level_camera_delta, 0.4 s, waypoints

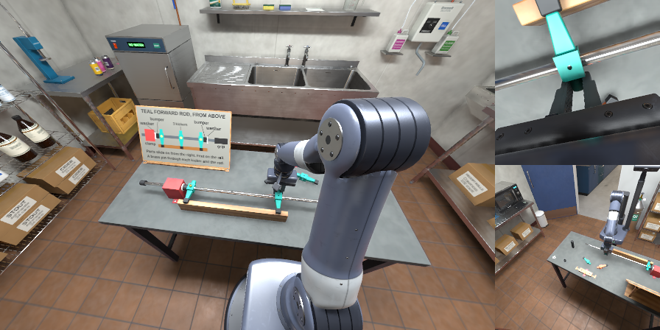R 134 609 394, 0 100 -4, -99 1 12, 18. Base. Head 8 48. Camera 1525, 0 74 67, 100 0 0

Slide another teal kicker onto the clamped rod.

R357500518500500501484 B500500500
